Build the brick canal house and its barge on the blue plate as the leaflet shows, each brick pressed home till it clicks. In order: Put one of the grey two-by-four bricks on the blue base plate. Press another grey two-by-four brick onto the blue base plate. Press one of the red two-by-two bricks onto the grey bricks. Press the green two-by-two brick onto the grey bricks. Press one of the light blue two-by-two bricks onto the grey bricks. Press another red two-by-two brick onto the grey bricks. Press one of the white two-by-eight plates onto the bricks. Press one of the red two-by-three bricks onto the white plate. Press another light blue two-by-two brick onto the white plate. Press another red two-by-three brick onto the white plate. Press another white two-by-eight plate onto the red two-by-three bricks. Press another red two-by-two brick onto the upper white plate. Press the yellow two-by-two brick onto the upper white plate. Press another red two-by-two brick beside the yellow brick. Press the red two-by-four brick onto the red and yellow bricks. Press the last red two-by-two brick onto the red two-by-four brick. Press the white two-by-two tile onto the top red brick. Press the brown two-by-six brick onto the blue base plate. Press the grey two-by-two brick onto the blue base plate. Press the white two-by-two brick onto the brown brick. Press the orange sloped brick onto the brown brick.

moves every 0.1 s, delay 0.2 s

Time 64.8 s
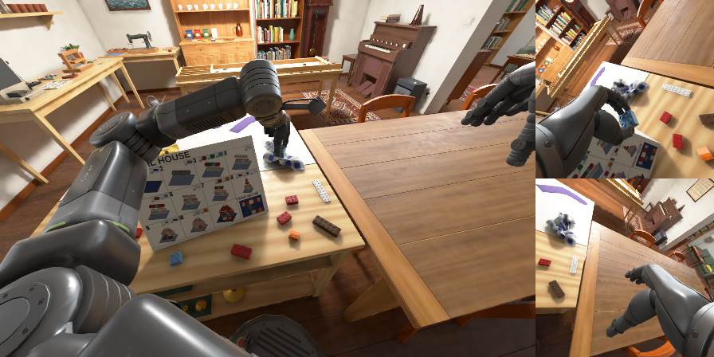C545 R591538316500600500526500597096t515488623i521606624m504606625r487607622l472604602e627525236 L510571360500600500464500407025t515473624i524433625m505433625r490458556l478458551e426548335 E525542

L498479488500512500500
L499485491499509500500
L499492495499505500500t502465486m500518493r499499500
hold
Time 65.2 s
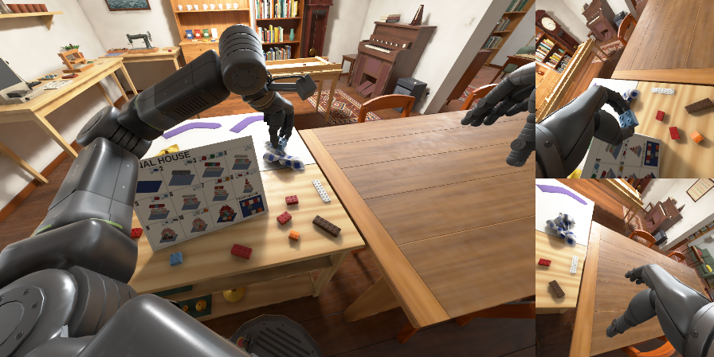C545 R591538316500600500526500597096t515488623i521606624m504606625r487607622l472604602e627525236 L509562354500600501445501416025t515473624i524433625m505433625r490458556l478458551e424545334 E525542

hold
L500499499
hold
hold
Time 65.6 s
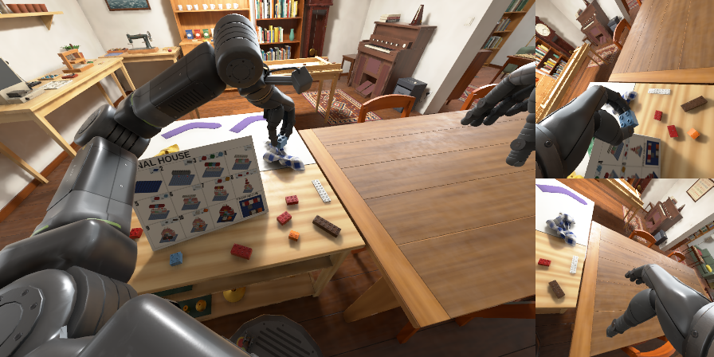C545 R591538316500600500526500597096t515488623i521606624m504606625r487607622l472604602e627525236 L509560353500600500443500418025t513473624i524433625m506432626r489457556l478458551e424545334 E525542

hold
L501500499
hold
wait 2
B499502504
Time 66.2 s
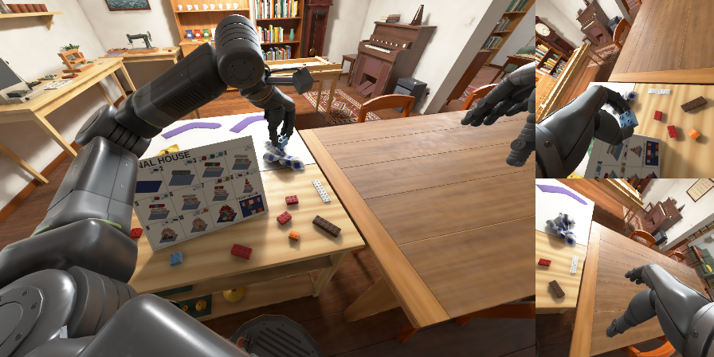C545 R591538316500600500526500597096t515488623i521606624m504606625r487607622l472604602e627525236 L510561353500600500443500418025t513473624i524433625m506432626r489457556l478458551e424545334 E525542

B496509514
B492518530
B488527545
L492499500t505466486m500519492 B485534557
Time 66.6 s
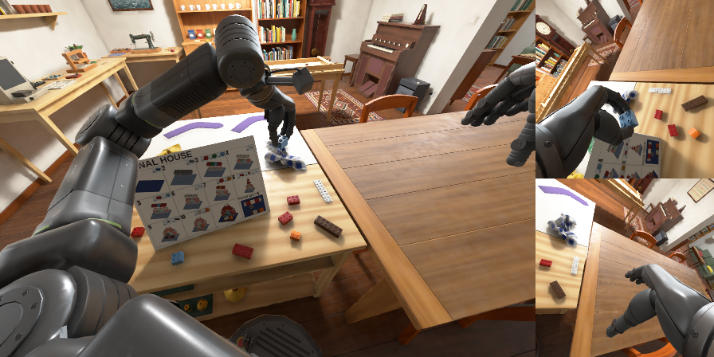C545 R591538315499600500526500597096t515488623i521606624m504606625r487607622l472604602e625525236 L509561353499600500443500418025t513473624i524433625m506432626r489457556l478458551e422545334 E525542

B482539564
B481542569
B480543571
B481540567
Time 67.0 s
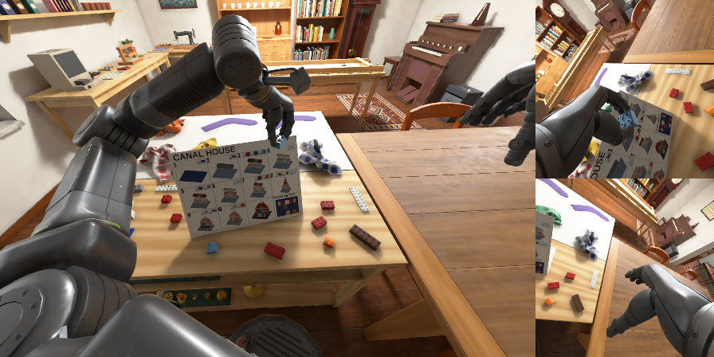C545 R591538315500600500526500597096t515488623i521606624m504606625r487607622l472604602e627525235 L509561353500600500443500418025t514473624i524433625m507433625r489457556l478458551e423545333 E525542

B483535560
B486529550
B490523538
B494514523
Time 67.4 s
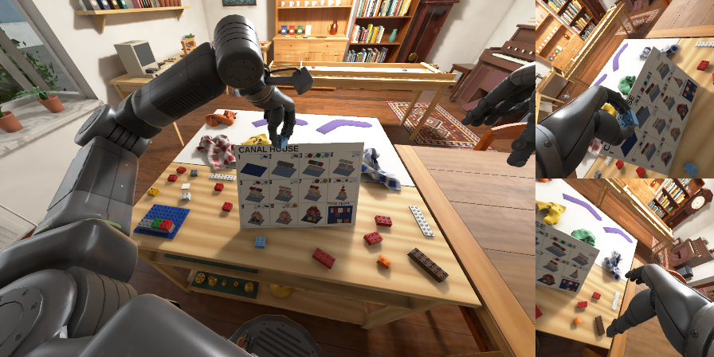C545 R591537315500600500526500597096t515488623i521606624m504606625r487607622l472604602e627525237 L510561353500600500443500418025t514473624i524433625m507433625r489457556l478458551e422545332 E525542

B498506511
B500506511
B502515523
B502527540
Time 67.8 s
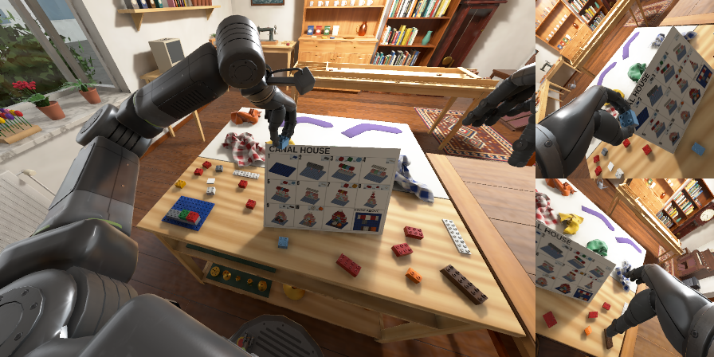C545 R592537315500600500526500597096t515488623i521606624m504606625r487607622l472604602e628526236 L510561353500600500443500418025t514473624i524433625m508433625r489457556l478458551e424545334 E525542

L491500503 B502536553
B502542563
Lt506466486 B501546569
B501547571
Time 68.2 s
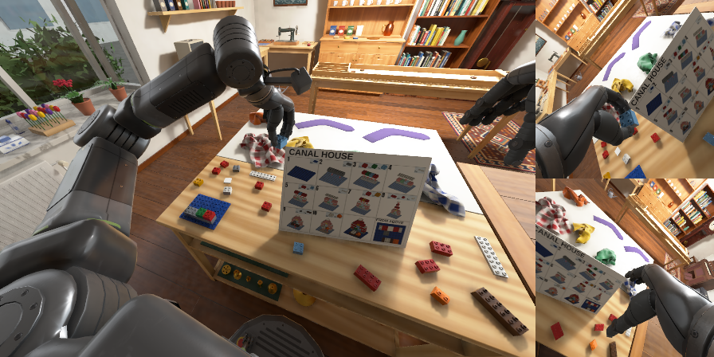C545 R590538316500600500526500597096t515488623i521606624m504606625r487607622l472604602e627525236 L509561354500600500443500418025t514473624i524433625m508433625r489457556l478458551e422546333 E525542

B501546569
B501542564
B501536555
B501528544
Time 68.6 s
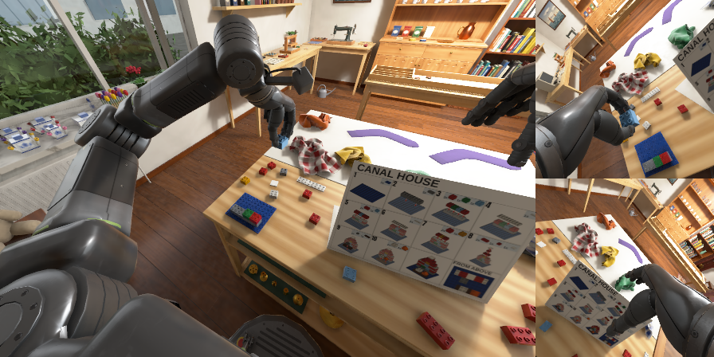C545 R591538315500600500526500597096t515488623i521606624m504606625r487607622l472604602e626525239 L510561353500600500443500418026t516473624i524433625m507433625r489457556l478458551e420545333 E525542

B501519529
B501508513
hold
hold
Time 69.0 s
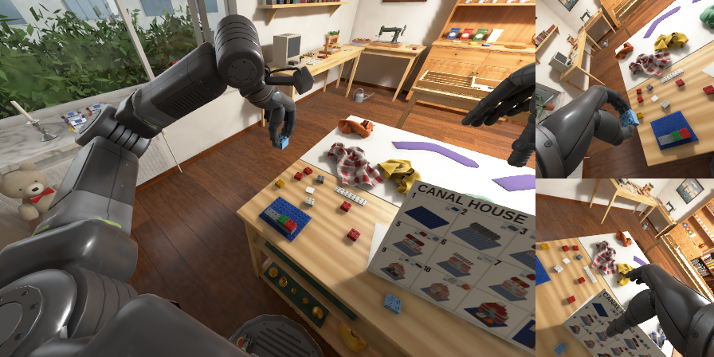C545 R592537315500600499526500597096t515488623i521606624m504606625r487607622l472604602e629525234 L510561353500600500443500418026t516473624i524433625m507433625r489457556l478458551e426545333 E525542

hold
hold
hold
hold
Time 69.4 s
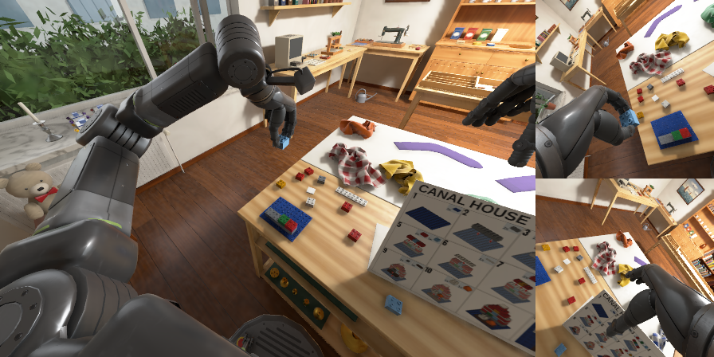C545 R591538316500600500526500597096t515488623i521606624m504606625r487607622l472604602e627525236 L509560353500600500443500418026t516473624i524433625m507433625r489457556l478458551e423545334 E525542

hold
hold
L500510497500501500500
L499523496
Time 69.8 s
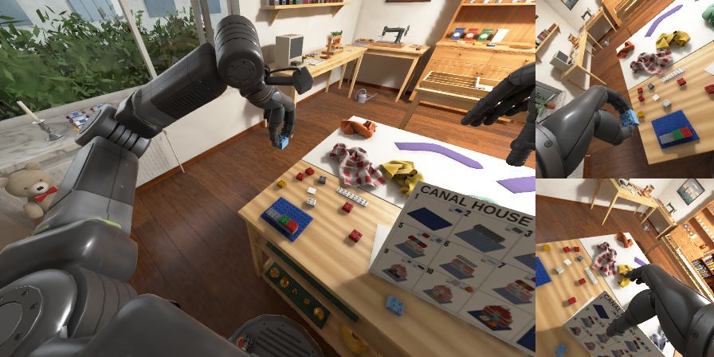C545 R591538316500600500526500597096t515488623i521606624m504606625r487607622l472604602e628525236 L510561353500600500443500418026t516473624i524433625m507433625r489457556l478458551e424545334 E525542

L499538495500502500500t503466486
L499547494500503500500
L499553493500504500500
L499555492500504500500
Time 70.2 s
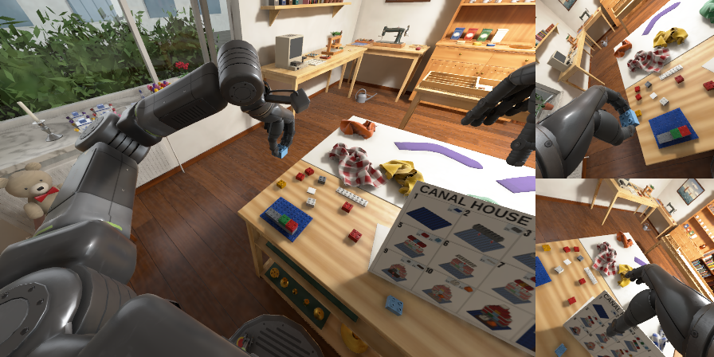C545 R591538316500600500526500597096t515488623i521606624m504606625r487607622l472604602e628525236 L510575352500600500440500420026t516473624i524433625m507433625r489457556l478458551e420553333 E525542

L499554492500503500500e486521492
L498554493500503500500
L499554493500504499500
L499554493500504499500
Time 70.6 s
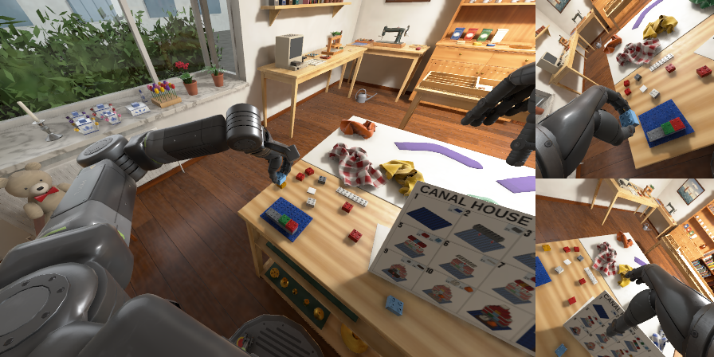C545 R591538316500600500526500597096t515488623i521606624m504606625r487607622l472604602e628525236 L509599349499600500436499423026t516473624i524433625m507433625r489457556l478458551e415563330 E525542

L499551493501503500500
L499545494501502500500
L500533496
L500520498500501500500
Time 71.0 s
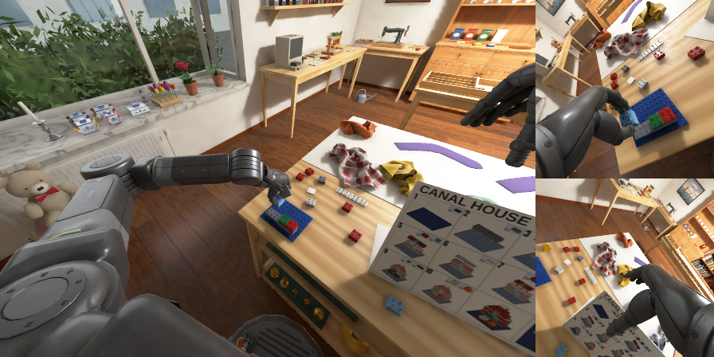C545 R591538316500600500526500597096t515488623i521606624m504606625r487607622l472604602e628525236 L509619347500600500433500426026t516473624i524433625m507433625r489457556l478458551e413572326 E525542

L500510499
L500505499
hold
hold
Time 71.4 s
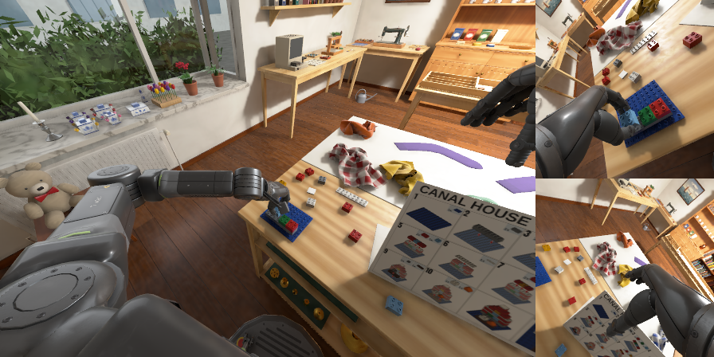C545 R591538316500600500526500597096t515488623i521606624m504606625r487607622l472604602e628525236 L509627346500600500432500427026t516473624i524433625m507433625r489457556l478458551e413575325 E525542

L499499499
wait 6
L500502500e500498501
L500506500e500500501
L500508499500499499500m498519491e499503499
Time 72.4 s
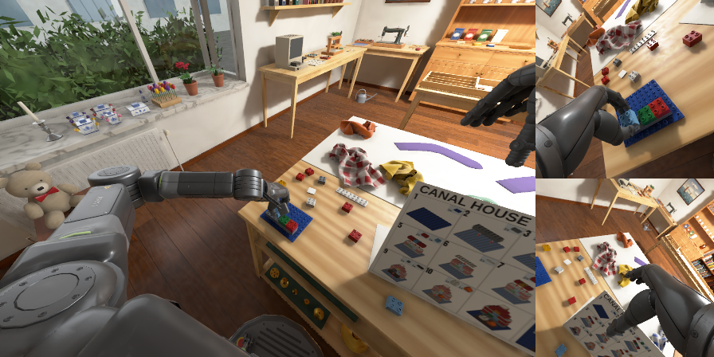C545 R591538316500600500526500597096t515488623i521606624m504606625r487607622l472604602e628525236 L509628346500600500432500427026t516473624i524433625m507433625r489457556l478458551e413575325 E525542

L500509498
L501508499
L501507498
L500505499
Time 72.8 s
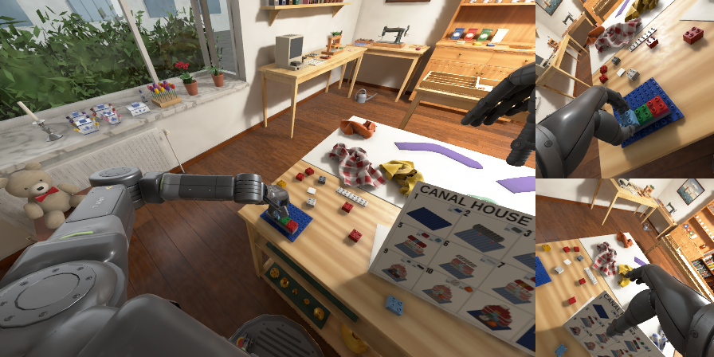C545 R591538316500600500526500597096t515488623i521606624m504606625r487607622l472604602e628525236 L509632346500600500432500426025t516473624i524433625m507433625r489457556l478458551e413576325 E525542

L500504499
L500506499
L499509499
L499511499
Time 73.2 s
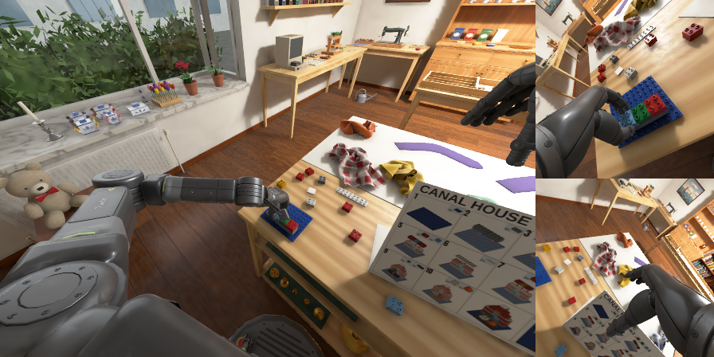C545 R591538316500600500526500597096t515488623i521606624m504606625r487607622l472604602e628525236 L510634346501600500432501426025t515474624i524434625m507434625r489457556l478458551e414578325 E525542

L499511499
L499510499
L499510499t504463485i498516495m499516494
hold
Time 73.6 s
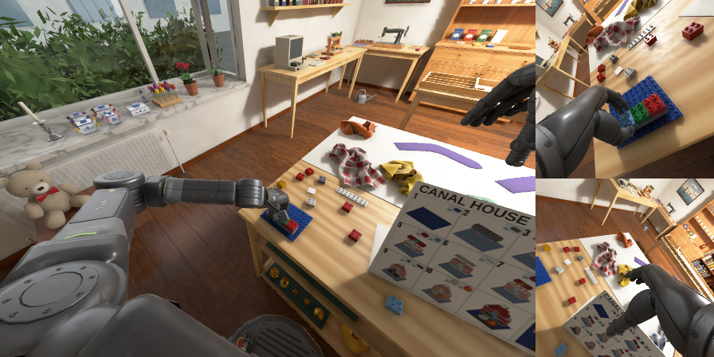C545 R591538316500600500526500597096t515488623i521606624m504606625r487607622l472604602e628525236 L510635347501600501432501426025t515474624i524434625m507434624r489457556l478458551e414578325 E525542

hold
L499505499t502481495i499508498m499509497
L500501499t500501500i499500500m500501500
L500500499i500499500m500499500
L500498499t500501500i500499500
L500489499t500501500i500498500m500498500
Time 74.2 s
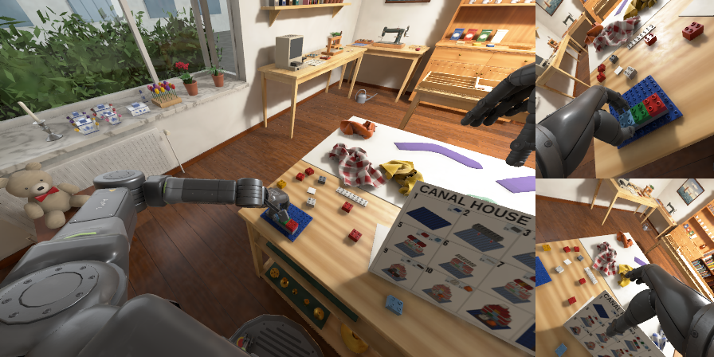C545 R591538316500600500526500597096t515488623i521606624m504606625r487607622l472604602e627525236 L510635346501600500433500426028t515476624i524433625m506433625r489457556l478458551e414578325 E525542

L502479499t500502500i500497500m500498500
L512474501t500508499i500491500m500492500r500502503l500501503
L525476504t500511500i500487500m500487500r500501503
L539483507500501500500i500491500m500490500r500502507l501502506e538498518
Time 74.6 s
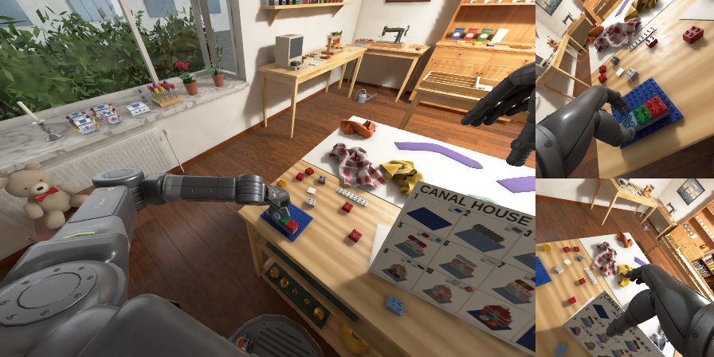C545 R591538316500600500526500597096t515488623i521606624m504606625r487607622l472604602e628525236 L512628346500600500432500426036t514480624i524428625m507429625r490457557l478459551e416576326 E525542

L548490508l501501504e547502518
L552496509t501501500r500500504l500500503e552504515
L552498509501501500500r500500502l500500502e552504511
L550499508r500500502e551503508
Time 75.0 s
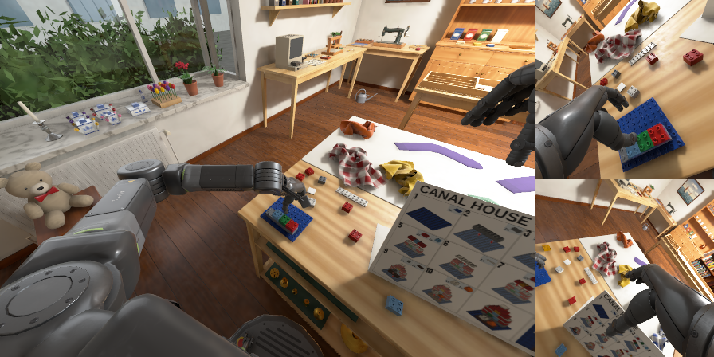C545 R591538316500600500526500597096t515488623i521606624m504606625r487607622l472604602e627525236 L528624349500600499432500427054t514488624i524419625m507419625r490459563l478460557e434577333 E525542

L551499508e551502504
L551500509l501500501e552501501
L551500509500501499500r500501501e551499498
L551503509l501500501
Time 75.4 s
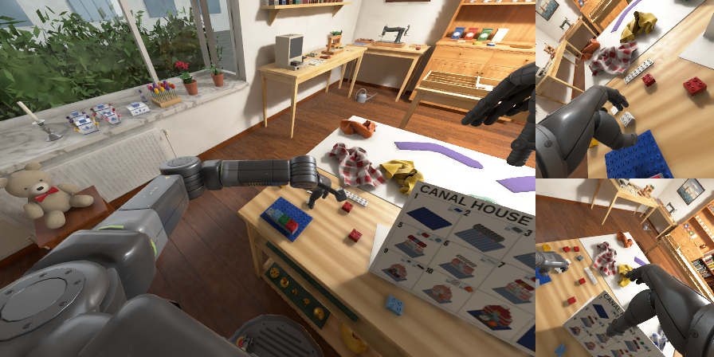C545 R591538315500600500526500597096t515488623i521606624m504606625r487607622l472604602e627525236 L550624353500600500431500428054t515488624i524419625m507419625r490459565l478461558e456577335 E525542

L549504509501501499500
L543509508
L534514506
L520515504
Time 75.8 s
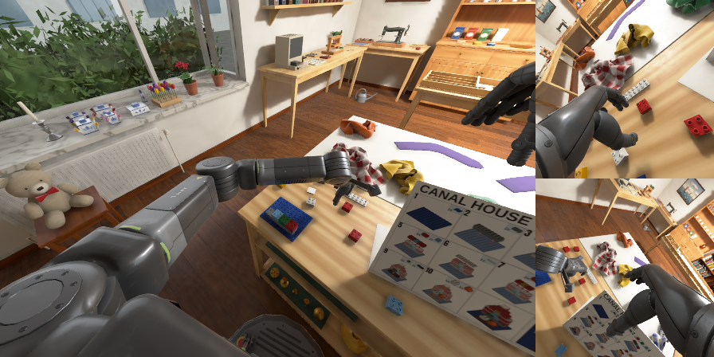C545 R591538315500600500526500597096t515488623i521606624m504606625r487607622l472604602e627525236 L573626357500600500430500429054t515488624i524419625m507419625r490460566l479461559e476577331 E525542

L506513502
L499509501
L498505500
hold
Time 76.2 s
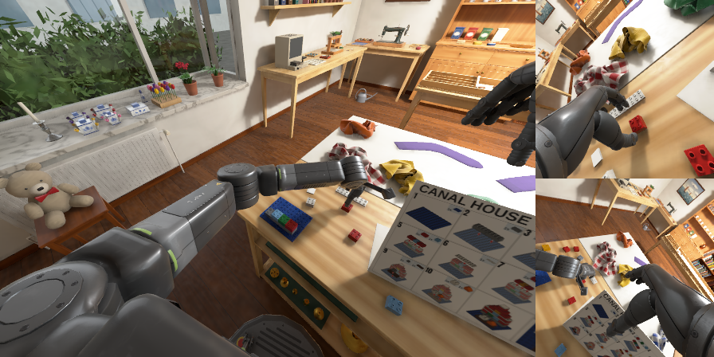C545 R591538315500600500526500597096t515488623i521606624m504606625r487607622l472604602e627525236 L578632358500600500430500429054t515488624i524419625m507419625r490460566l479461559e482579328 E525542

hold
hold
hold
hold
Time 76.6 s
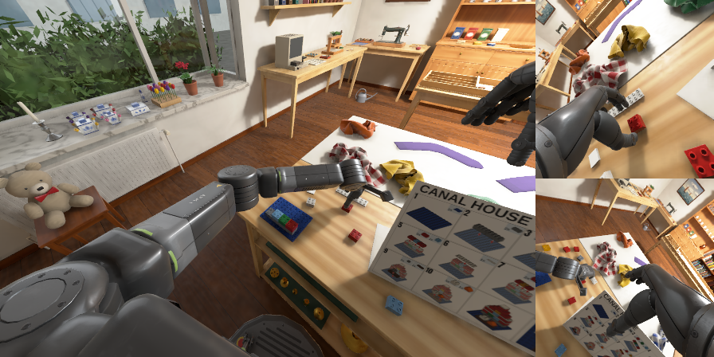C545 R591538315500600500526500597096t515488623i521606624m504606625r487607622l472604602e627525236 L579633358500600500430500429054t515488624i524419625m507419625r490460566l479461559e483580328 E525542

hold
L498499500
L497498500
hold
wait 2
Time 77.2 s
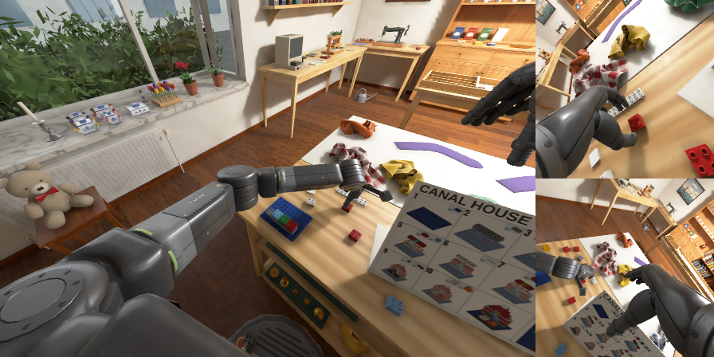C545 R591538315500600500526500597096t515488623i521606624m504606625r487607622l472604602e627525236 L578632359500600500430500428054t515488624i524419625m507419625r490460566l479461559e482580329 E525542

L499507499t500495500i500505500m500505500
L498515499500499501500
L497517499t500495500i500505500m500505500
L498514500t500496500i500504500m500504500
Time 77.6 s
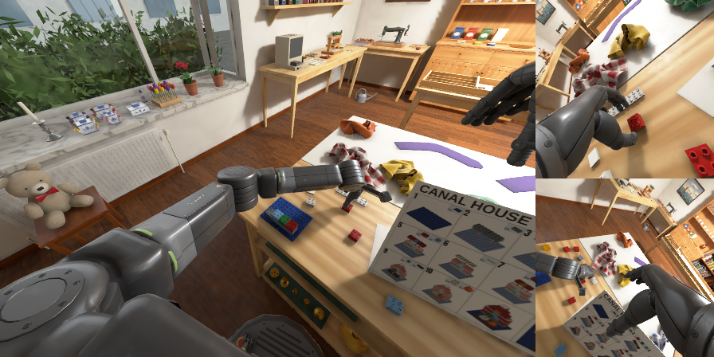C545 R591538315500600500526500597096t515488623i521606624m504606625r487607622l472604602e627525236 L578636358500600500430500428047t515485624i524423625m507423625r490460566l479461559e483581328 E525542

L498510500t500496500i500504500m500504500
L498505499t500496500i500504500m500504500e501500499
L499501500t500496500i500504500m500504500e501498500
L499500500t500496500i500504500m500504500e501499500
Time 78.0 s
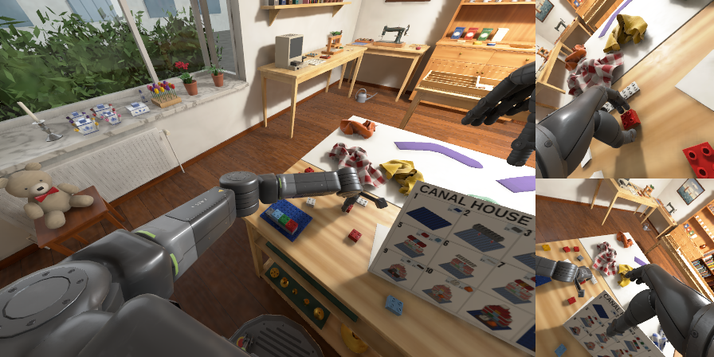C545 R591538315500600500526500597096t515488623i521606624m504606625r487607622l472604602e627525236 L577641358499600500431500428037t515480624i524428625m507428625r490460566l479461559e483583327 E525542

Lt499496500i500504500m500504500
Lt499496500i500504500m500504500
Lt500501500i500504500m500504500
Lt501493498i500502499m500502499
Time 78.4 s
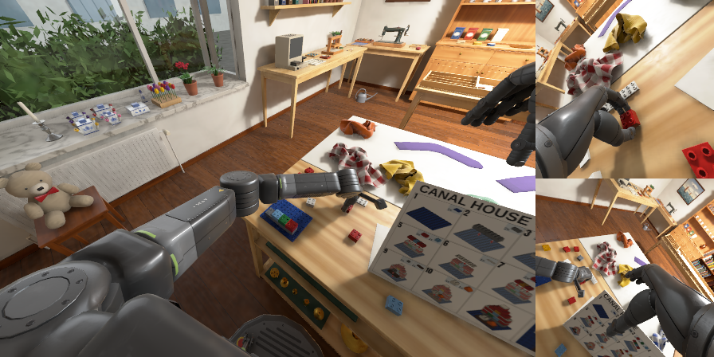C545 R591538315500600500526500597096t515488623i521606624m504606625r487607622l472604602e627525236 L578641358499600500431500428030t515477625i524432625m507432625r490460566l479461559e483583327 E525542

Lt502479494i499508498m499508497r500499498l500500498
Lt503466488i498513496m499513495r500500497
L499497500t504465486i498517494m499516493l501500497
L499487500i497518494m499517493r500500497
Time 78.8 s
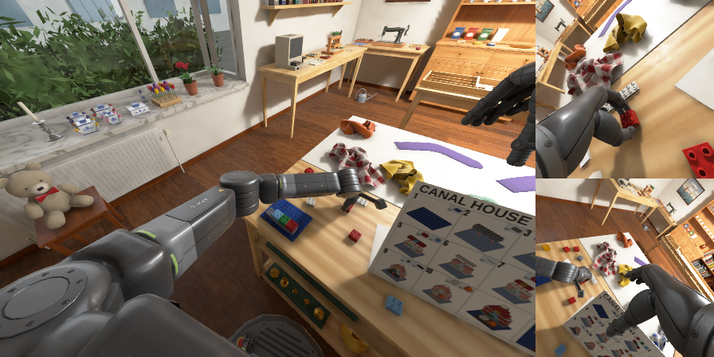C545 R591538315500600500526500597096t515488623i521606624m504606625r487607622l472604602e627525236 L578641358499600500431500428026t515473624i524433625m506433625r490460564l479461558e483583327 E525542

L497476499m499518493r500500497l501499498
L485471498r500500497l500500498
L470471497500499500500i499519494r500500497l500500498
L456476497e456492516
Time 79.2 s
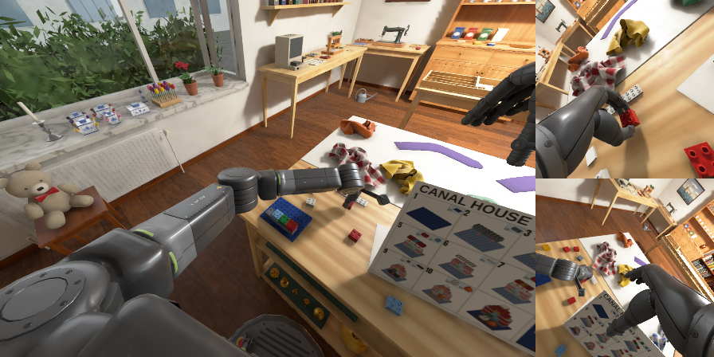C545 R591538315500600500526500597096t515488623i521606624m504606625r487607622l472604602e627525236 L575633358500600500431500428025t516473624i522433625m505433625r490460561l479460555e480580329 E525542

L448483495t502466487r500499497l500499498e449494513
L444489494e446497509
L444491494499499500500e446497505
L443492495t503466486i497518494m500517492r500499498l500499498
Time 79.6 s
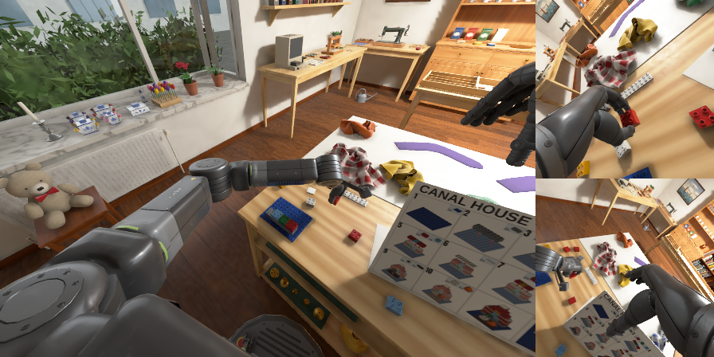C545 R591538315500600500526500597096t515488623i521606624m504606625r487607622l472604602e627525236 L553625356500600501432501427026t515474624i524434625m506433625r490459558l478459553e459578335 E525542

L444492495
L444492494
L443492494499499500500r500498499
L443494495
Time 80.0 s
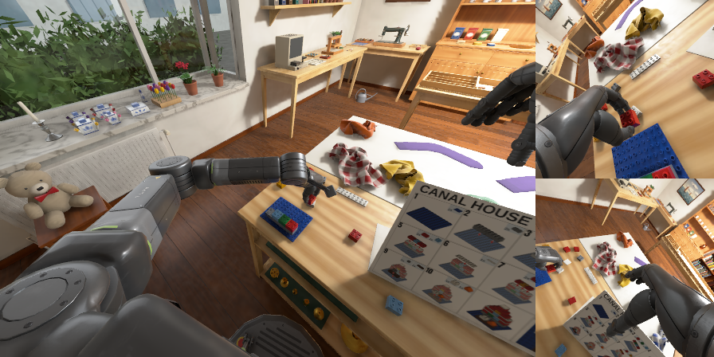C545 R591538315500600500526500597096t515488623i521606624m504606625r487607622l472604602e627525236 L532622355500600501432501426026t515474624i524434625m506433625r490459556l478458551e436576334 E525542

L445496495e448486483
L449502495
L458509496500499501500
L475514497
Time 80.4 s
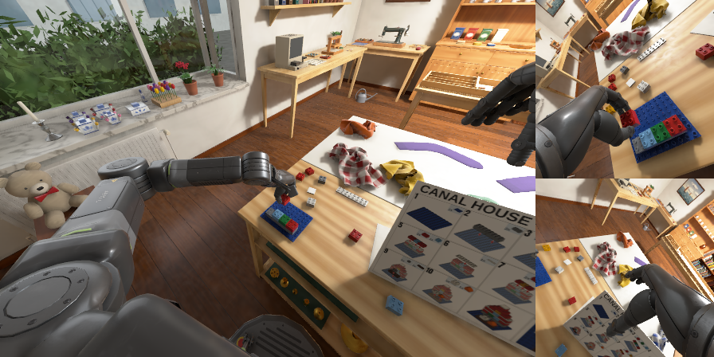C545 R591538315500600500526500597096t515488623i521606624m504606625r487607622l472604602e628525236 L509621353500600500433501426026t515474624i524434625m506433625r490457556l478458551e413571327 E525542

L490514499
L498511499
L500506499
hold
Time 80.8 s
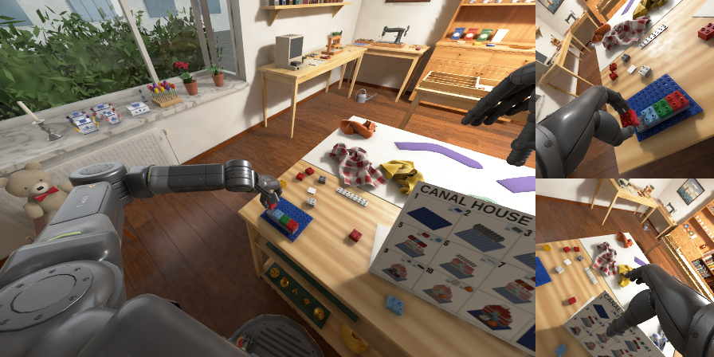C545 R591538316500600500526500597096t515488623i521606624m504606625r487607622l472604602e628525236 L502627352500600500434500425026t515474624i524434625m506433625r490457556l478458551e408572323 E525542

hold
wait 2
L501499500
L502499499
hold
